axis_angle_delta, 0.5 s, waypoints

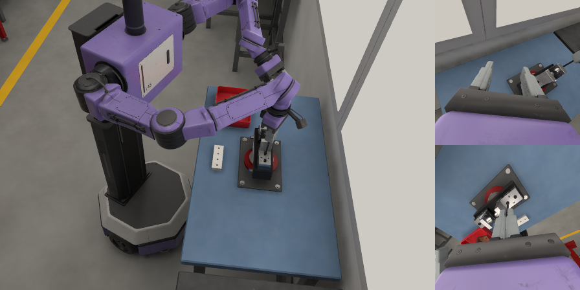R 577 -18 1072, 0 1 -100, -8 -100 -1, 4. L 533 205 1085, 80 -18 -58, -21 -98 0, 60. Base. Camera 761 -841 1980, -26 59 -76, 87 48 7

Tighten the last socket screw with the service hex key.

right position: -0.2 0.3 0.0; rotation: 0.00 0.00 1.00 64.0; gripper: 0.0
left position: 0.0 0.0 0.0
